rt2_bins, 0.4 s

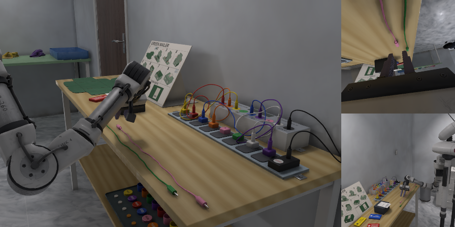R 575 204 65, -18 68 -71, -97 -26 0, 22. Base. Camera 536 -773 368, 20 93 -30, 98 -21 0

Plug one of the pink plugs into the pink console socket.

0 124 148 101 128 128 132 205 128 128 128
